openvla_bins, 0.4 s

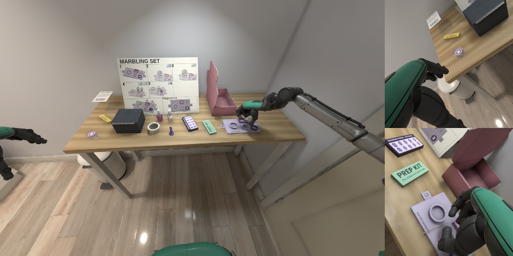R 250 -32 625, -7 72 69, -57 -60 56, 9, tips 17 30 106, 18 64 108, 6 44 74, -10 41 66, -22 39 60. L -485 82 374, -2 71 70, 10 70 -71, 96, tips 15 12 123, 21 -106 124, 4 -106 125, -13 -107 122, -28 -104 102. Base. Head -6 33. Camera 481, 2 -71 -70

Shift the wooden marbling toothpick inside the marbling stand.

126 132 126 132 90 88 10 129 129 128 128 125 128 129 128 128 128 128 128 129 129 128 128 128 128 128 128 128 255 128 128 128 128 128 128 128 128 128 128 128 128 128 128 128 128 128 128 128 128
